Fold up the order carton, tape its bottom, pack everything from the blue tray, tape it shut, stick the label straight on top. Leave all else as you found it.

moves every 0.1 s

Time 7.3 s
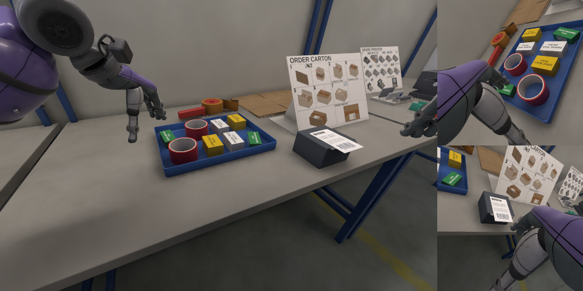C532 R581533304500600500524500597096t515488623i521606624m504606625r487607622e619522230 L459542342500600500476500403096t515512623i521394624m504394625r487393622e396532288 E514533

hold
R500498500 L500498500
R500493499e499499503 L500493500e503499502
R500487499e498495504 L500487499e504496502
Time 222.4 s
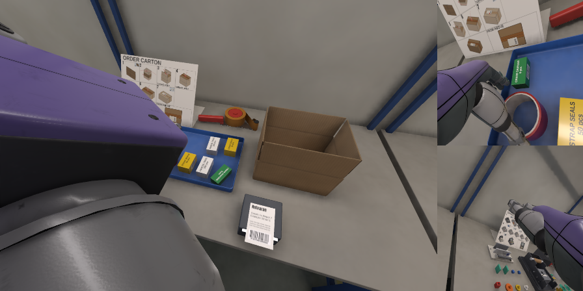C547 R644566230533587537557450565030t555604574i526644597m504653602r482647595e578518134 L446629364502600493535493406096t515511623i521396625m504394625r487393622e410520320 E551548

L500523501500499500500
L500521500
L500518500
L500511500
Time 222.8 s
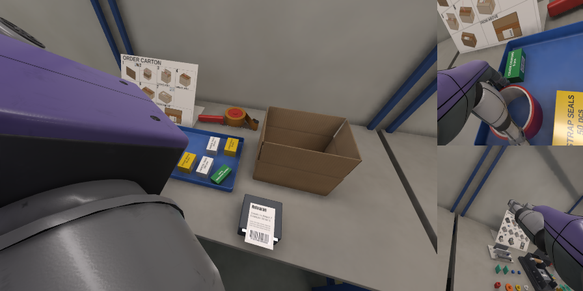C547 R644566230533587537557450565030t555604574i526644597m504653602r482647595e578518134 L446637364502600493535493407096t515511623i521397625m504394625r487393622e414526325 E551548

L500504499
hold
L500500500
Lt500495502i500502501m500502500r500503500
Lt500492502i500504501m500504500r500505500
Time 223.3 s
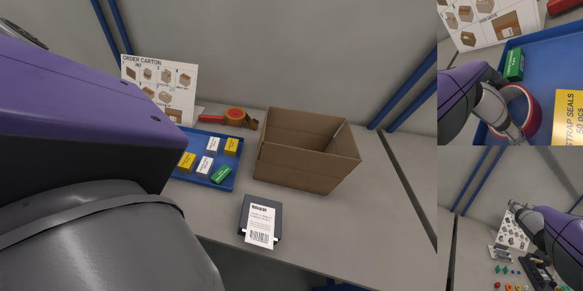C547 R644566230533587537557450565030t555604574i526644597m504653602r482647595e578518134 L446638364502600493535493407096t515510623i521397625m504395625r487394622e415527326 E551548

Lt500494501i500504500m500505500
Lt500501500m500505500r500504500
Li500498500m500505500r500504500
Lm500505500r500504500
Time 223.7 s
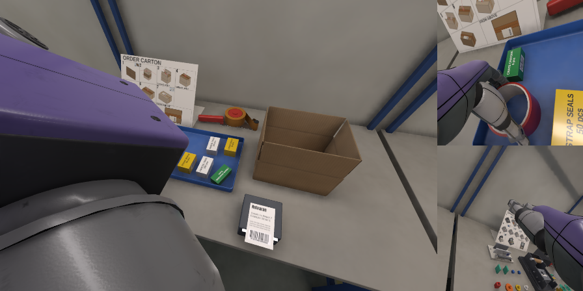C547 R644566230533587537557450565030t555604574i526644597m504653602r482647595e578518134 L446638364502600493535493407092t515507624i521399625m504401625r487400622e415526326 E551548

Lm500505500r500504500
Lm500505500r500504500
Li500498500m500505500r500504500
Lt500495501i501500500m499500500r500501500
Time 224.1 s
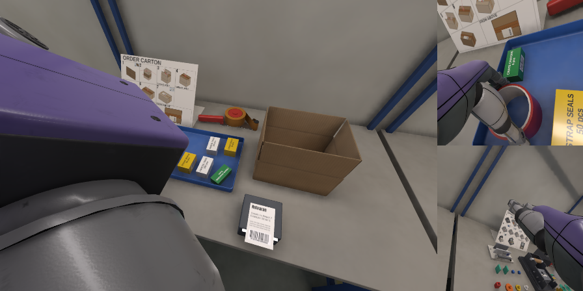C547 R644566230533587537557450565030t555604574i526644597m504653602r482647595e578518134 L446638364502600493535493407093t515509624i521398625m504406625r487406622e415526326 E551548

Lt500489503i500503501m500501500
Lt500485503i500506502m500502500
L500497500t500489502m501505500
L500486500i500505501m501507500
